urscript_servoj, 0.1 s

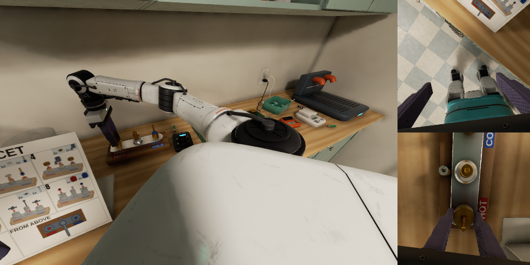R joints 83 40 -72 55 -102 98 158, 592 -377 91, 0 0 -100, -58 82 0, 40. L joints 126 19 -81 103 -52 100 -89, 304 29 324, 0 0 -100, 0 -100 0, 128. Torso joints 396. Base. Head -71 39. Camera 97 -81 496, 25 -73 -63, -95 -32 0
servoj([1.4453, 0.6974, -1.2616, 0.9541, -1.7826, 1.7043, 2.7534]) # right
rq_move(175) # right
servoj([2.1981, 0.3290, -1.4209, 1.8031, -0.9016, 1.7423, -1.5588]) # left
rq_move(0) # left
set_torso([0.396])
set_base([0.000, 0.000, 0.0000])
set_head([-1.2463, 0.6876])

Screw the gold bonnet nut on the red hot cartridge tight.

servoj([1.4459, 0.6952, -1.2613, 0.9475, -1.7841, 1.7049, 2.7658]) # right
rq_move(154) # right
